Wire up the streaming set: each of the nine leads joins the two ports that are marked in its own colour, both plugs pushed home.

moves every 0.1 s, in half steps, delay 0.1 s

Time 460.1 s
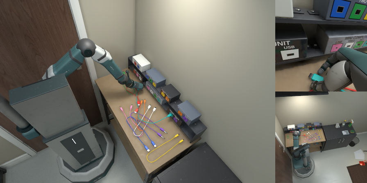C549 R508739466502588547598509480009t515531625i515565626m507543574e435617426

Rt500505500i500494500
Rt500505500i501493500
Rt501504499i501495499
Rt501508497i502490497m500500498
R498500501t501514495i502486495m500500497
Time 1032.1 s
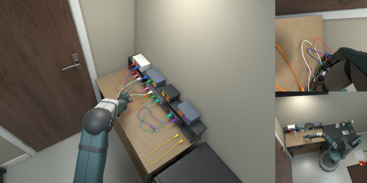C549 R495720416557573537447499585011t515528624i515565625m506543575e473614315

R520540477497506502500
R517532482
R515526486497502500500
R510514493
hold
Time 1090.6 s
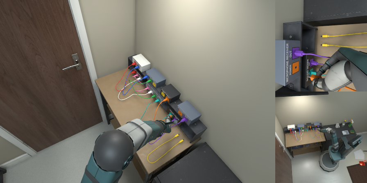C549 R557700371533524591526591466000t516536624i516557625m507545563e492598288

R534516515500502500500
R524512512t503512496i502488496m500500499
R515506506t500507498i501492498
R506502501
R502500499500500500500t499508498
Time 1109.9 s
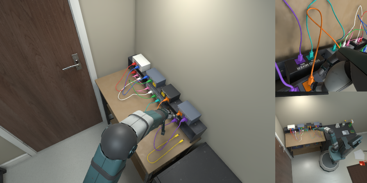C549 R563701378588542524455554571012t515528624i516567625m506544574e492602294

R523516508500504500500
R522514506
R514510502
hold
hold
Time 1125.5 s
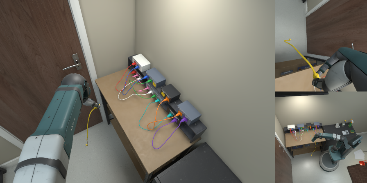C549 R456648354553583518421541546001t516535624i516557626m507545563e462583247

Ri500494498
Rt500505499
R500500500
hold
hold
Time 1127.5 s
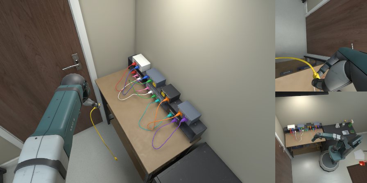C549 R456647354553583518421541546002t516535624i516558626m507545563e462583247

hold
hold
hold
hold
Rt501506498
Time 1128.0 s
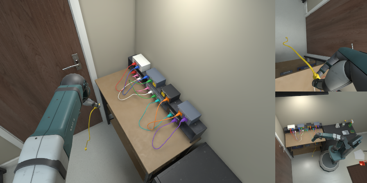C549 R456647354553583518421541546001t515535624i516558626m507544564e462583247

hold
hold
hold
hold
hold
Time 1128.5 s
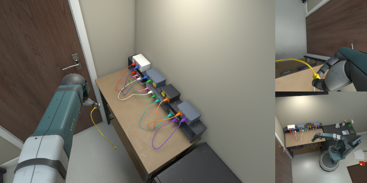C549 R456647354553583518421541546001t515535624i516558626m507544564e462583247

hold
hold
hold
hold
hold
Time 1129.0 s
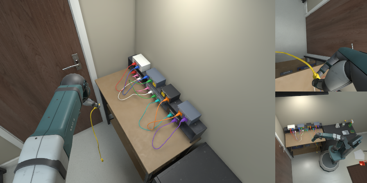C549 R456647354553583518421541546001t515535624i516558626m507544564e462583247

hold
hold
hold
hold
hold
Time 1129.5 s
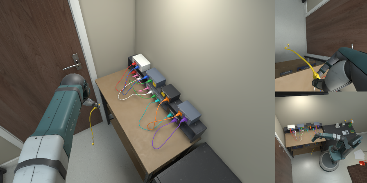C549 R456647354553583518421541546001t515535624i516558626m507544564e462583247

hold
hold
hold
hold
hold
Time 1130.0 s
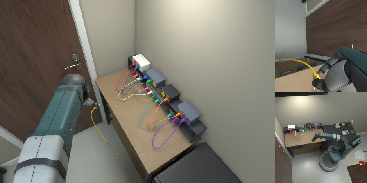C549 R456647354553583518421541546001t515535624i516558626m507544564e462583247

hold
hold
hold
hold
hold
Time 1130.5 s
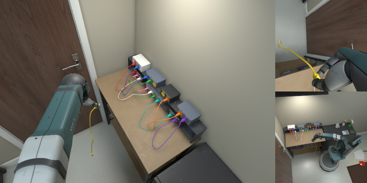C549 R456647354553583518421541546001t515535624i516558626m507544564e462583247

hold
hold
hold
hold
hold
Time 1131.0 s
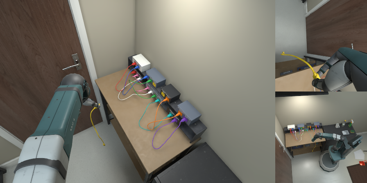C549 R456647354553583518421541546001t515535624i516558626m507544564e462583247

hold
hold
hold
hold
hold
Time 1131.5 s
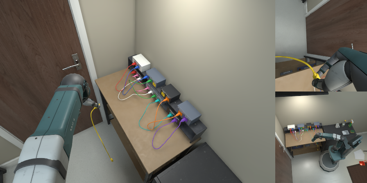C549 R456647354553583518421541546001t515535624i516558626m507544564e462583247

hold
hold
hold
hold
hold
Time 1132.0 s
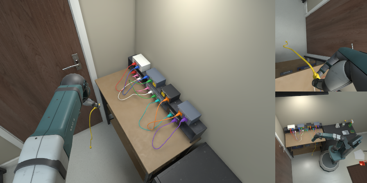C549 R456647354553583518421541546001t515535624i516558626m507544564e462583247

hold
hold
hold
hold
hold
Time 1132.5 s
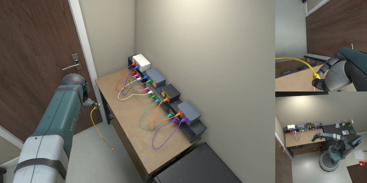C549 R456647354553583518421541546001t515535624i516558626m507544564e462583247

hold
hold
hold
hold
hold
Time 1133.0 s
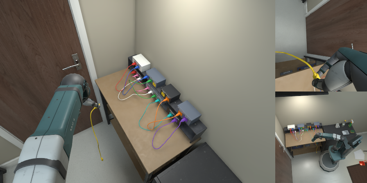C549 R456647354553583518421541546001t515535624i516558626m507544564e462583247

hold
hold
hold
hold
hold
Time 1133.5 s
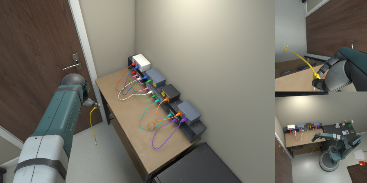C549 R456647354553583518421541546001t515535624i516558626m507544564e462583247

Rt499505498
hold
hold
hold
hold
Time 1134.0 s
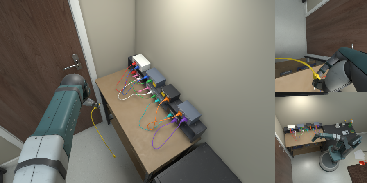C549 R456647354553583518421541546001t515535624i516558626m507544564e462583247

hold
hold
hold
hold
hold
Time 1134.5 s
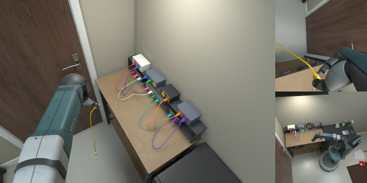C549 R456647354553583518421541546001t515535624i516558626m507544564e462583247

hold
hold
hold
hold
hold
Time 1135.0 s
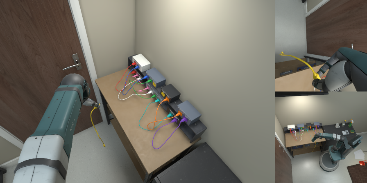C549 R456647354553583518421541546001t515535624i516558626m507544564e462583247

hold
hold
Rt501505499
hold
hold
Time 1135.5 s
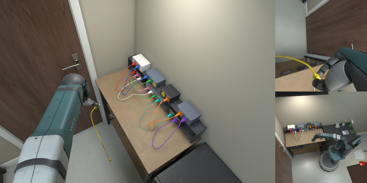C549 R456647354553583518421541546001t515535624i516558626m507544564e462583247

hold
hold
hold
hold
hold
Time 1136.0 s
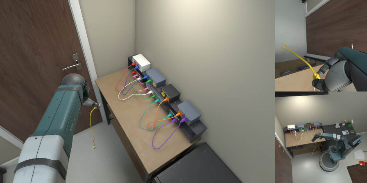C549 R456647354553583518421541546001t515535624i516557626m507544564e462583247

hold
hold
hold
hold
hold
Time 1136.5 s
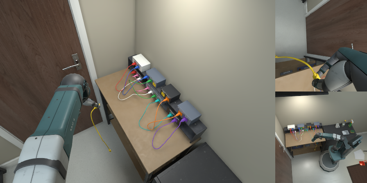C549 R456647354553583518421541546001t515534624i516557626m507544564e462583247

hold
hold
hold
hold
hold
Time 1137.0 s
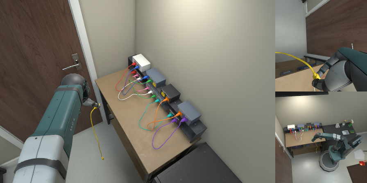C549 R456647354553583518421541546001t515534624i516557626m507544564e462583247

hold
hold
hold
hold
hold
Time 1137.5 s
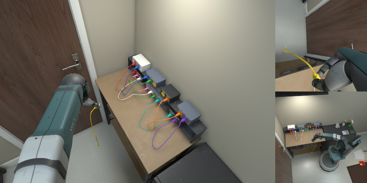C549 R456647354553583518421541546001t515535624i516557626m507544564e462583247

hold
hold
hold
hold
hold
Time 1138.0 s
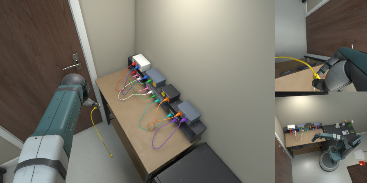C549 R456647354553583518421541546001t515534624i516557626m507544564e462583247

hold
hold
hold
hold
hold
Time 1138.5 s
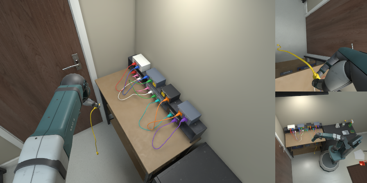C549 R456647354553583518421541546001t515534624i516557626m507544564e462583247

hold
hold
hold
hold
hold
